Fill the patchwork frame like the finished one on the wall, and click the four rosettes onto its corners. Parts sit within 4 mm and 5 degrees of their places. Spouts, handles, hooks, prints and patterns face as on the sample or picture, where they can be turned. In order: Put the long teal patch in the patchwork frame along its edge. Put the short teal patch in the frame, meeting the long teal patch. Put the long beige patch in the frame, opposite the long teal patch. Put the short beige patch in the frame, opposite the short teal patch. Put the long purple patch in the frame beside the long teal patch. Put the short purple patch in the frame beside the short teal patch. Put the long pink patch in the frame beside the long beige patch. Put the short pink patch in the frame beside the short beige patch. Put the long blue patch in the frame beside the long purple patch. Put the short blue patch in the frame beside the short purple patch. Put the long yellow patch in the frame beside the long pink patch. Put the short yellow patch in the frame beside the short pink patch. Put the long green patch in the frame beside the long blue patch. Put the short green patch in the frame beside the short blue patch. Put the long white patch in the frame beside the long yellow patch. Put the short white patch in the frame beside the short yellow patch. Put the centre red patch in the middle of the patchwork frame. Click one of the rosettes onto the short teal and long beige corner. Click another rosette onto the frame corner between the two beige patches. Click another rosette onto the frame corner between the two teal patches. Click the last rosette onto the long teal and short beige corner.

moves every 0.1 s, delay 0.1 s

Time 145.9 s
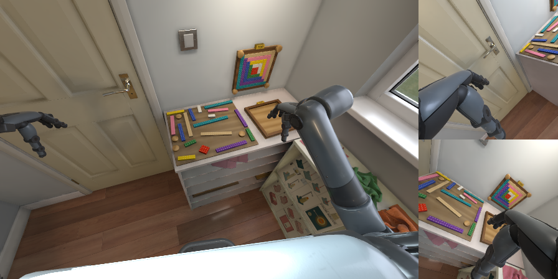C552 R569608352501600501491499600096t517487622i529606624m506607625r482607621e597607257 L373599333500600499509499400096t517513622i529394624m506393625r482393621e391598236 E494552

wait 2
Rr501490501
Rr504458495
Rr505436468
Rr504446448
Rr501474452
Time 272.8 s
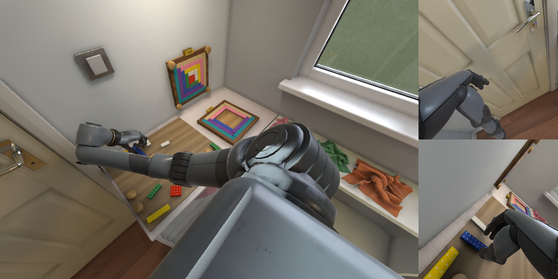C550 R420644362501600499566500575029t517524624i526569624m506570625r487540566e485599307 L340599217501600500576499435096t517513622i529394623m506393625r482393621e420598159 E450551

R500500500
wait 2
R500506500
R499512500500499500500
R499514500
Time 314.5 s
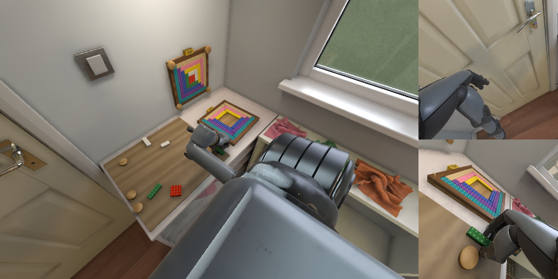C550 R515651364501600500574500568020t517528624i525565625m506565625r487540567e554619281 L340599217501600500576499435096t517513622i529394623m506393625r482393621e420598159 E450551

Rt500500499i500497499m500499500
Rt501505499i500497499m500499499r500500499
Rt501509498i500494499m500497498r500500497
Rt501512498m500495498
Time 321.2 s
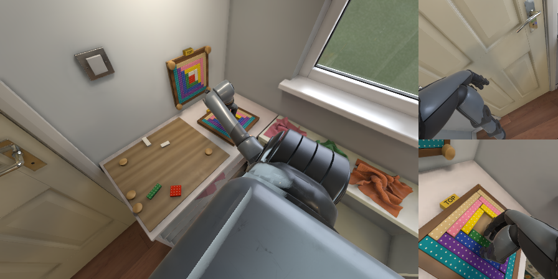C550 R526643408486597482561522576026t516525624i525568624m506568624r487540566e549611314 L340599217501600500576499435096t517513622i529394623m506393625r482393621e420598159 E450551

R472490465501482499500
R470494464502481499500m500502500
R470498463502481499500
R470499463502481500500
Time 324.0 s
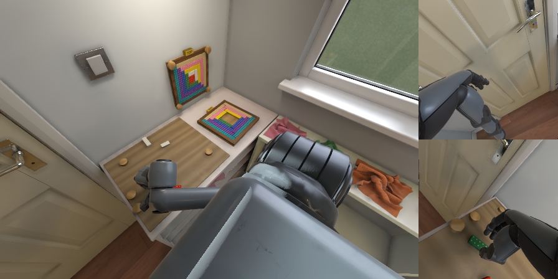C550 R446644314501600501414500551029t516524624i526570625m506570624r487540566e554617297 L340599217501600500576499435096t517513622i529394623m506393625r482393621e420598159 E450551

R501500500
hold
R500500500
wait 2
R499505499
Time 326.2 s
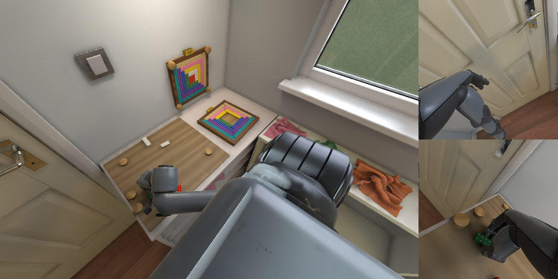C550 R446650314501600501414500552017t516530623i525563625m506564624r487541564e555617295 L340599217501600500576499435096t517513622i529394623m506393625r482393621e420598159 E450551

R512473508
R524472515500501500500r500500497
R537479522500502500500
R544488527500503500500
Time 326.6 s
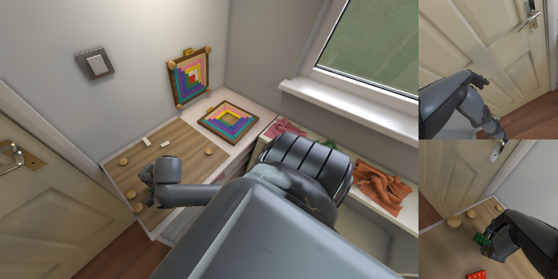C550 R454639318501600501415500552017t517530623i525563625m506564624r487541560e563614296 L340599217501600500576499435096t517513622i529394623m506393625r482393621e420598159 E450551

R546495530r500501498
R545498530500502499500
R539499527500502499500
R532500524500502500500r500501498e520489480
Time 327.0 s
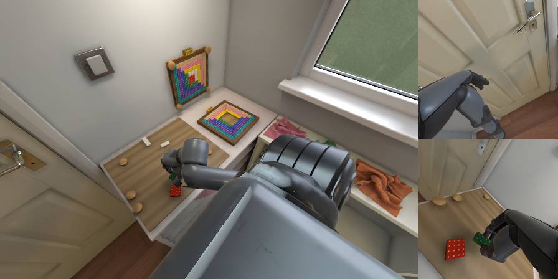C550 R471637329501600501416500555017t517530623i525563625m506564624r487541558e577606294 L340599217501600500576499435096t517513622i529394623m506393625r482393621e420598159 E450551

R529500524500502500500e498511453
R534500528500502500500e494512454
R539501533500502499500e505498478
R541501538500502499500
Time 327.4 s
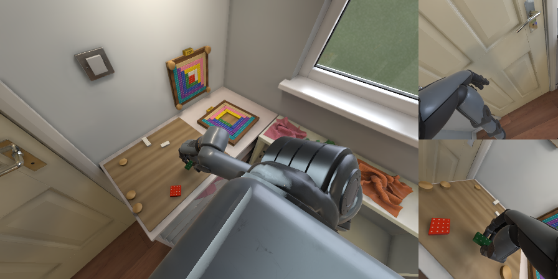C550 R486637340501600501418500557017t517530623i525563625m506564624r486542556e580606280 L340599217501600500576499435096t517513622i529394623m506393625r482393621e420598159 E450551

R540501541500502499500
R537501542500503500500
R535501543
R532500544501502499500
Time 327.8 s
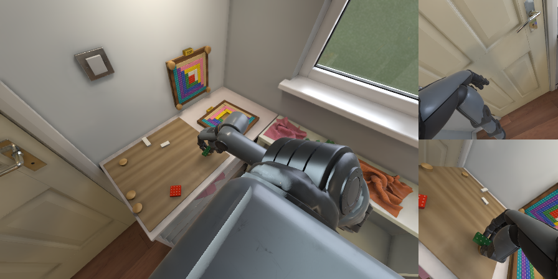C550 R505637358501600500420501560017t517530623i525563625m506564624r486542556e586600282 L339599217501600500576499435096t517513622i529394623m506393625r482393621e419598159 E450551

R530499546501503499500
R529500548
R527501549500502500500
R525501550500502500500
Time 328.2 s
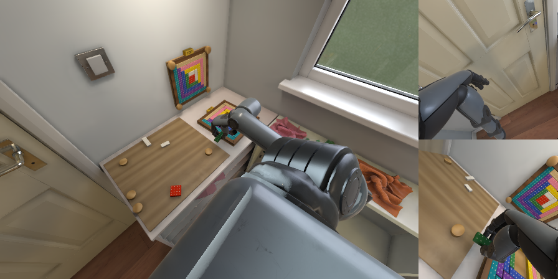C550 R519637379502600501422501562017t517530623i525563625m506564624r486542556e587597293 L340599217501600500576499435096t517513622i529394623m506393625r482393621e420598159 E450551

R523500550500503500500
R522501550
R521503550501502499500
R520505548501502499500
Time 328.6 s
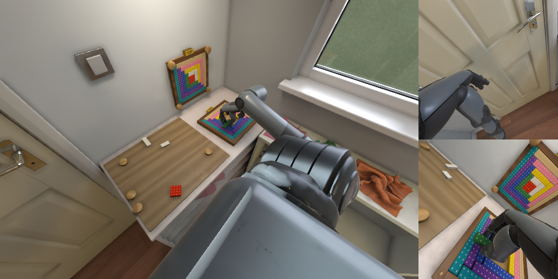C550 R528637398501600500424501564017t517530623i525563625m506564624r486542556e584595304 L340599217501600500576499435096t517513622i529394623m506393625r482393621e420598159 E450551

R517508542501502500500
R510513527
R504516512501501499500
R501511503
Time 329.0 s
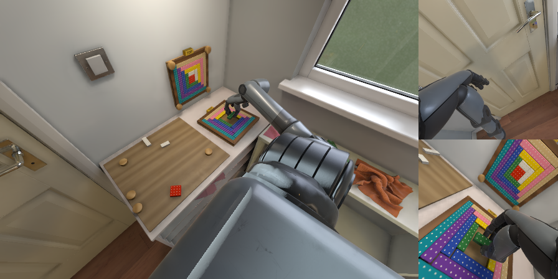C550 R535641415501600500425501566017t517530623i525563625m506564624r486542556e578593315 L340599217501600500576499435096t517513622i529394623m506393625r482393621e420598159 E450551

R500505500
R500502499500500500500
hold
hold
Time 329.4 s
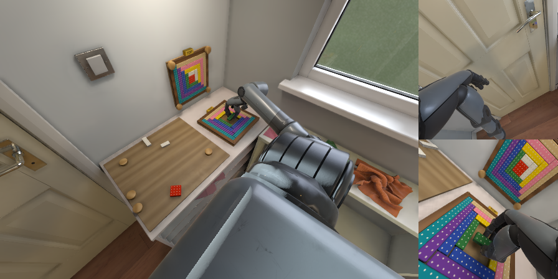C550 R536644416502600501426501567017t517530623i525563625m506564624r486542556e577594316 L340599217501600500576499435096t517513622i529394623m506393625r482393621e420598159 E450551

R500504499499501501500
R501507498499502501500
R501506498499502501500t503511498r500501500
R500504499
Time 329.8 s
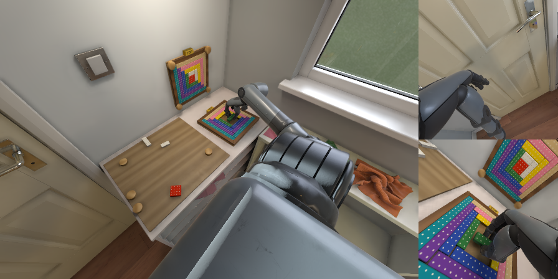C550 R536646416501600500427501568017t517530623i525563625m506564624r486542556e577595315 L340599217501600500576499435096t517513622i529394623m506393625r482393621e420598159 E450551

R500504500
R500506500
R500507500
R500506500
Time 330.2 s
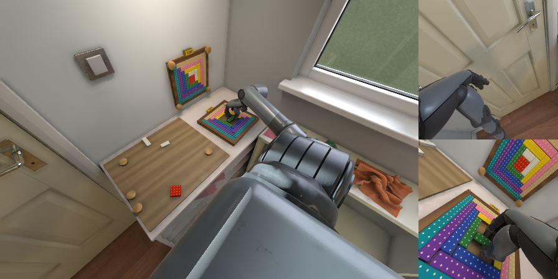C550 R536648415500600499427501568017t518529624i525563625m506563624r486543556e576595315 L340599217501600500576499435096t517513622i529394623m506393625r482393621e420598159 E450551

R500505500
R500503500t501509498i500495499m500497499
Rt500503500i500498500m500499500
R500501500t500499500i500501500m500501500
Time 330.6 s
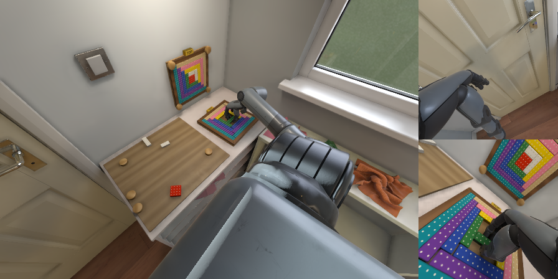C550 R536650416500600499427501568017t518529624i525563625m506564624r486543556e576596315 L340599217501600500576499435096t517513622i529394623m506393625r482393621e420598159 E450551

Rt500499500i500501500m500501500
Rt500498500i500502500m500502500
Rt500498500i500503500m500503500
Rt500497500i500504500m500503500
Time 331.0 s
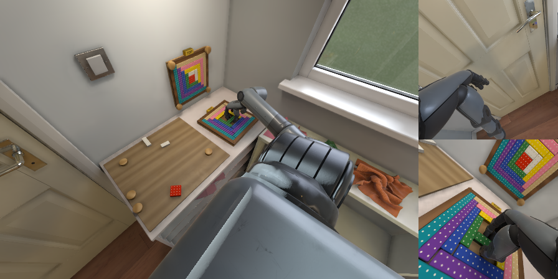C550 R536650416500600499427501568020t517527624i525564625m506565624r486543556e576596315 L340599217501600500576499435096t517513622i529394623m506393625r482393621e420598159 E450551

Rt501497500m500501500
Ri500504500
Rt501498500
R500500500499500499500
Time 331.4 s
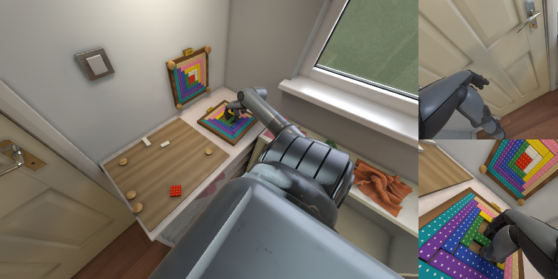C550 R536650416500600499427501568026t518525624i525568625m506567624r486543556e576596315 L340599217501600500576499435096t517513622i529394623m506393625r482393621e420598159 E450551

R499498501496499495500t500498499
R499496501493499490500t499500500
R500496501492499488500r500499502
R502496499492499489500t499501500i500499500m500501500r500498506
